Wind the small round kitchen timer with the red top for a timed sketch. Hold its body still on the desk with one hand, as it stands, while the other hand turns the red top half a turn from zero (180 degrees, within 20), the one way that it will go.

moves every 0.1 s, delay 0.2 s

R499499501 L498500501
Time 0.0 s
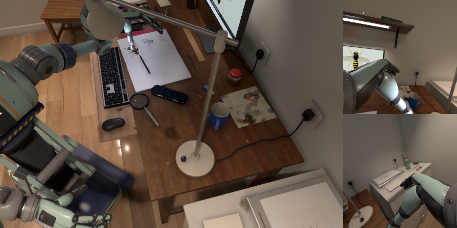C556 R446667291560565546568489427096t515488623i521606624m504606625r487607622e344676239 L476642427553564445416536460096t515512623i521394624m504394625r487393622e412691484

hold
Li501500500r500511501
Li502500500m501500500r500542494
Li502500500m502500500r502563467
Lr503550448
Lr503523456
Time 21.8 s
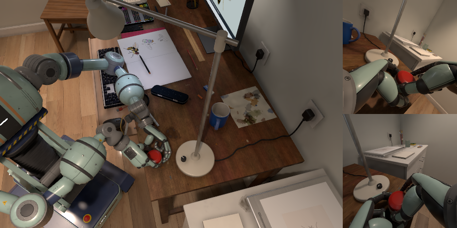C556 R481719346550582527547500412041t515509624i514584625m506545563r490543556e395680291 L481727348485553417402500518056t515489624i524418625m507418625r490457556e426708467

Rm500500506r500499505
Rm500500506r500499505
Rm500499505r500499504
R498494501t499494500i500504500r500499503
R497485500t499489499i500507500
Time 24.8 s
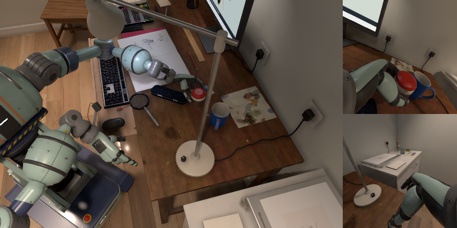C556 R461691340550582527547500412062t515494624i515600625m506544574r490540566e390659277 L529711417550553431419500441056t516489624i524418625m506418625r490457556e415698482

L533503536500485500500e526508476
L534504535500485500500e528511471
L535504534500485499500e530511466
L536507533500484500500e533511459
L536509532500484500500e536507454
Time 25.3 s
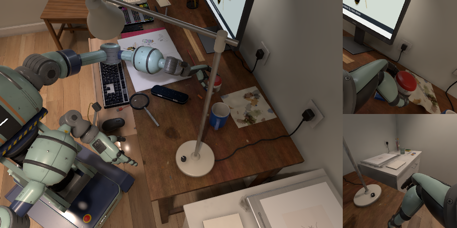C556 R461691340550582527547500412062t515494624i515600625m506544574r490540566e390659277 L551713438568553449441500420055t515489624i524418626m506418625r490457556e427701471

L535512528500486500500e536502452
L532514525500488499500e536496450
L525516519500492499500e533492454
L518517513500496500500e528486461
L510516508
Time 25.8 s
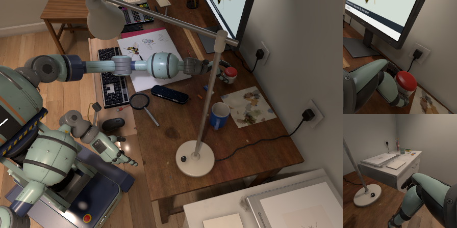C556 R461691340550582527547500412062t515494624i515600625m506544574r490540566e390659277 L572720455578553468462499407055t515489624i524418626m506418625r490457556e442701452

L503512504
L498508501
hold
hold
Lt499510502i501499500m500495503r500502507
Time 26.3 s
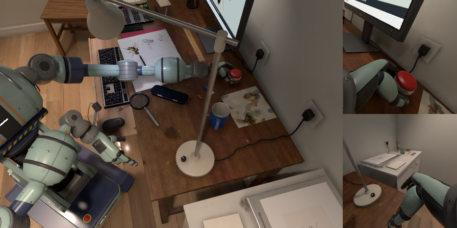C556 R461691340550582527547500412062t515494624i515600625m506544574r490540566e390659277 L577727458579553469464500407054t515489624i524418626m506420625r490457556e446698446

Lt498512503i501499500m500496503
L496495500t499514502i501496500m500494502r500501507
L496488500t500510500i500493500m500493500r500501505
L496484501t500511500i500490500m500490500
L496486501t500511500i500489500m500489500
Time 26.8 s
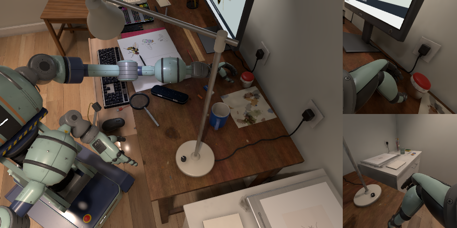C556 R461691340550582527547500412062t515494624i515600625m506544574r490540566e390659277 L577726457579553469464500407041t515481624i524425625m506425625r490459564e446698446

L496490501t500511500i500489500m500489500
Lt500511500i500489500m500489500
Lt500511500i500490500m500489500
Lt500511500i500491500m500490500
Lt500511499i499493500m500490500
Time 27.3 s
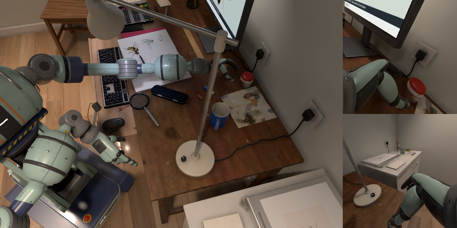C556 R461691340550582527547500412062t515494624i515600625m506544574r490540566e390659277 L577722458579553469464500407076t515498624i524407625m506407625r490460566e446697447

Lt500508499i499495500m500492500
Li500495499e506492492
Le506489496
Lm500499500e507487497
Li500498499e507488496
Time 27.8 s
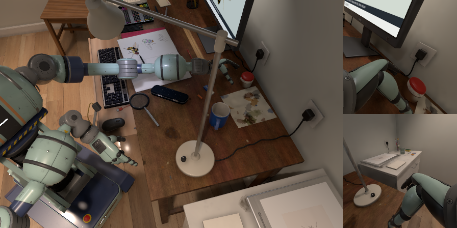C556 R461691340550582527547500412062t515494624i515600625m506544574r490540566e390659277 L577722457579553469464500407096t515512623i523396625m506394625r490460566e446695449

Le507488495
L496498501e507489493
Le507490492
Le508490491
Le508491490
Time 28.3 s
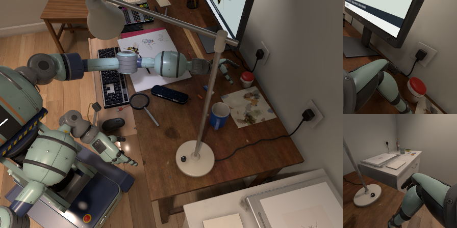C556 R461691340550582527547500412062t515494624i515600625m506544574r490540566e390659277 L577722457579553469464500407096t515512623i523399626m506394625r490460566e446691452

Le508491490
Le508492489
Le508493488
Le508493488
Le509494487
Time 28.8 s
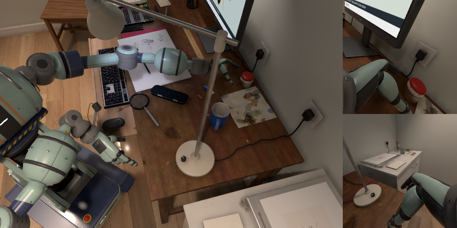C556 R461691340550582527547500412062t515494624i515600625m506544574r490540566e390659277 L577722457579553469464499407096t515512623i523399626m506394625r490460566e447685455

L497498500e509495486
Le509494486
Le509494486
hold
Le508496485
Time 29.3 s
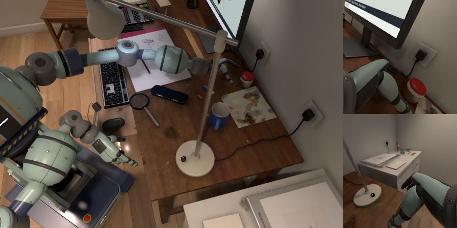C556 R461691340550582527547500412062t515494624i515600625m506544574r490540566e390659277 L577722457579553469464499407096t515512623i523399626m506394625r490460566e448680455

Le510494484
L496498500
Le508497485
Le509495484
hold
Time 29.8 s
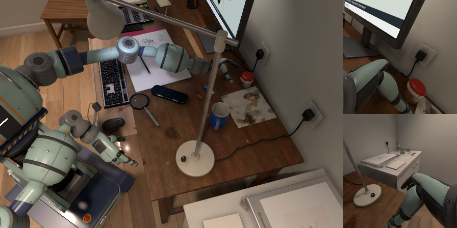C556 R461691340550582527547500412062t515494624i515600625m506544574r490540566e390659277 L578721457579553469463499407096t515512623i523399626m506394625r490460566e449676455

Le509497483
hold
L496497500e508496483
Le510496482
hold
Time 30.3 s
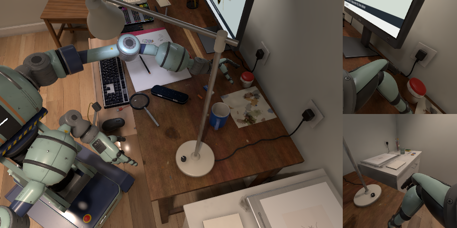C556 R461691340550582527547500412062t515494624i515600625m506544574r490540566e390659277 L578722457579553468463499407096t515512623i523399626m506394625r490460566e450671454

Le507499483
Le508497481
hold
L494498500501499499500
hold
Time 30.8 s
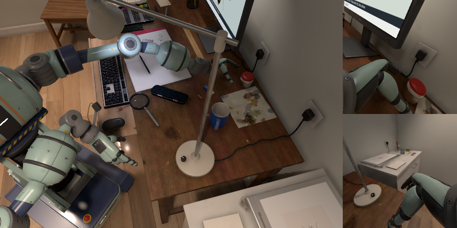C556 R461691340550582527547500412062t515494624i515600625m506544574r490540566e390659277 L578722457578553468463499407096t515512623i523399626m506394625r490460566e452666451

hold
hold
hold
R499500501
R499503501e499506499 Le505506487
R499506501e499509498 Le505506488
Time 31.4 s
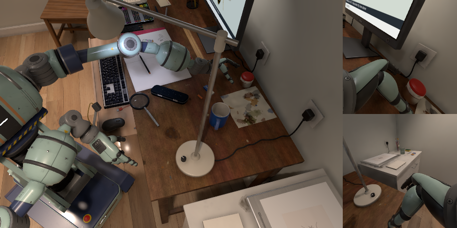C556 R461691340550582527547500412062t515494624i515600625m506544574r490540566e390659277 L577721458579553469464500407096t515512623i523399626m506394625r490460566e452666451

R499508500e499513498 Le504508490
R499510500e499516498 Le504510493
R498513500e499517498 Le503511493
R498515501e500519499 Le503513493
R499517501e500522499 Le503514494
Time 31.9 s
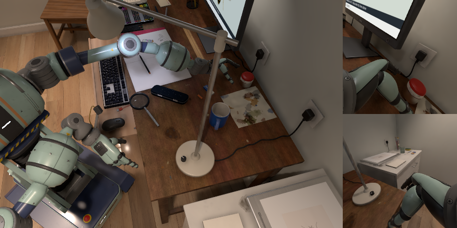C556 R461696340550582527547500412062t515494624i515600625m506544574r490540566e390662277 L577722457579553469464500407096t515512623i523399626m506394625r490460566e451667452

R499519501e500523499 Le503515494
R499520501e499524499 Le503515493
R499520500e499525499 Le503516493
R499520500e499526499 Le503516493
R499520500e500525499 L496498501499500500500e503516493
